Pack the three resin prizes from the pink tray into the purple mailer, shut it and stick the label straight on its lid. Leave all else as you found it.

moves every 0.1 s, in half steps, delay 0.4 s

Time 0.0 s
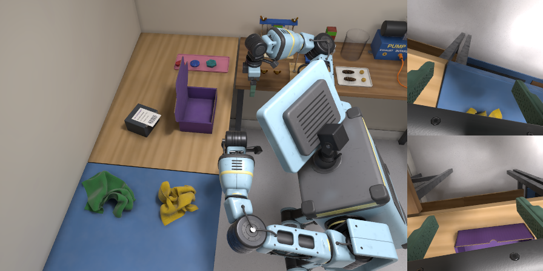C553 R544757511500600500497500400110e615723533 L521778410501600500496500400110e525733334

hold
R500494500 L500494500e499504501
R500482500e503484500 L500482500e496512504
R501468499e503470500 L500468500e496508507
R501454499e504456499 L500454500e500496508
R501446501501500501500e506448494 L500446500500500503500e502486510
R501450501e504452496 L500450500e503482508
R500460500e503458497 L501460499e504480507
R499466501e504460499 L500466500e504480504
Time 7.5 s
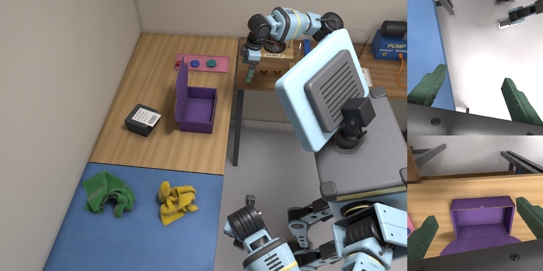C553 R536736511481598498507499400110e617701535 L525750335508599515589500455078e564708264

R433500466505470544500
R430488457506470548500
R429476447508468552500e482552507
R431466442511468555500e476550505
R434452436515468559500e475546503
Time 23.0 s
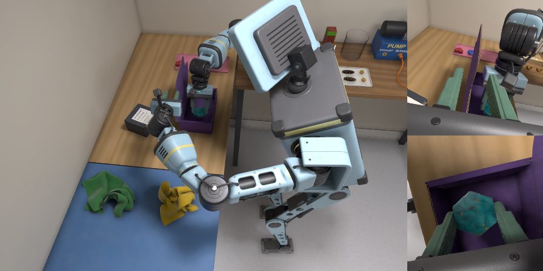C553 R486784496497595469401500512053e532734576 L461734480511526596599500488034e502732366

R500514500
hold
hold
hold
hold
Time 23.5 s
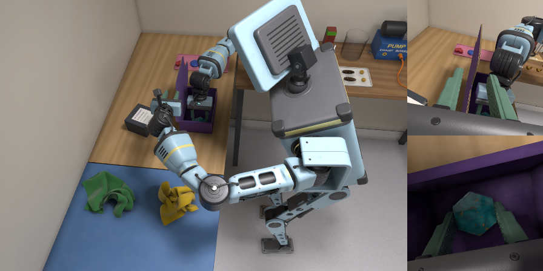C553 R486800495497595469401500512059e532740574 L461734479511526596599500488034e502732366

R501480501
R504456501
R507428501
R507410507500500500509
R510410527
R512424551497500500500
R514454580
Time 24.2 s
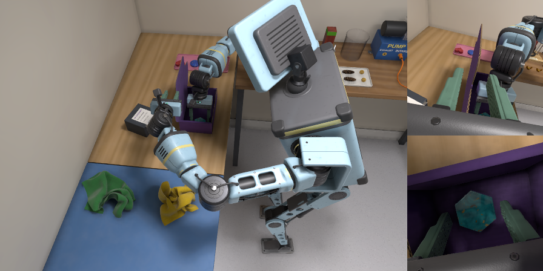C553 R486796496496595469401500512069e532738575 L461734480511526596599500488034e502732366

R514482600497502500500e578488551
R514494609497502500500
R513494610496502499500
R514496609496502499500
R513494610496502501500
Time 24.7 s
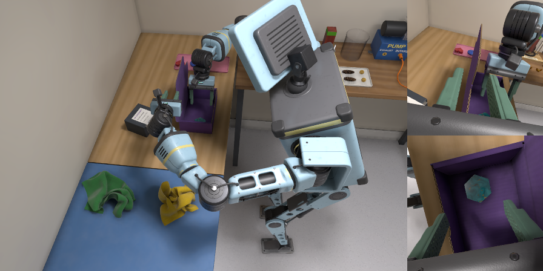C553 R489775507496595468401500512078e541731582 L461734479511526596599500488034e502732366

R514494609
R513496607497502500500
R506500609497508500500
R499504610499514499500
R489512609501522499500
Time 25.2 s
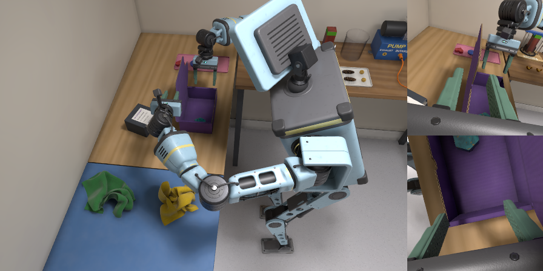C553 R493773537495593464401500514078e563730593 L461734479511526596599500488034e502731366

R479520605503530497500
R469526595504534499500
R463528584507536498500
R461528580506538497500
R461530580506540497500
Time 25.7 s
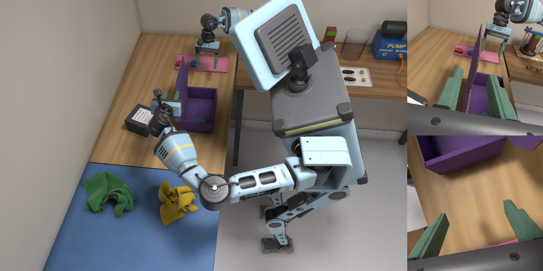C553 R493774567491592463403500524078e574729596 L461734479511526596599500488034e502731366

R463528578507538498500e469498495
R466526575507534498500e469498492
R473518560504528499500
R482514538503520500500 L500498500
R490506519503510500500
